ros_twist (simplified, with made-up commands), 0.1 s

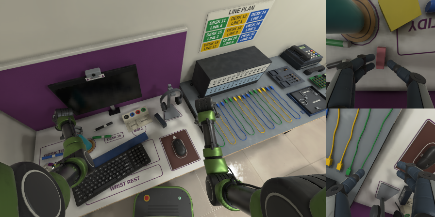R 552 -235 886, 0 -1 -100, -81 59 -1, 72, tips 0 -45 145, 12 44 147, -12 44 147. L 491 559 787, 1 -11 -99, -11 99 -11, 26, tips 0 23 145, 12 -21 146, -12 -20 147. Base. Head 0 57. Camera 104 1 1689, 54 0 -84, 0 -100 0

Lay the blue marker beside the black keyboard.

right_twist: {linear: {x: 0.000, y: 0.000, z: 0.000}, angular: {x: 0.00, y: 0.00, z: 0.00}}
right_gripper: {position: 0.073}
right_thumb: {thumb_x: 0.000, thumb_y: 0.000, thumb_z: 0.000}
right_index: {index_x: 0.000, index_y: 0.000, index_z: 0.000}
right_middle: {middle_x: 0.000, middle_y: 0.000, middle_z: 0.000}
left_twist: {linear: {x: -0.109, y: 0.078, z: 0.027}, angular: {x: -0.05, y: -0.05, z: 1.56}}
left_gripper: {position: 0.042}
left_thumb: {thumb_x: 0.000, thumb_y: 0.000, thumb_z: 0.000}
left_index: {index_x: 0.000, index_y: 0.000, index_z: 0.000}
left_middle: {middle_x: 0.000, middle_y: 0.000, middle_z: 0.000}
cmd_vel: {linear: {x: 0.000, y: 0.000}, angular: {z: 0.00}}
head: {pan: 0.00, tilt: 0.00}
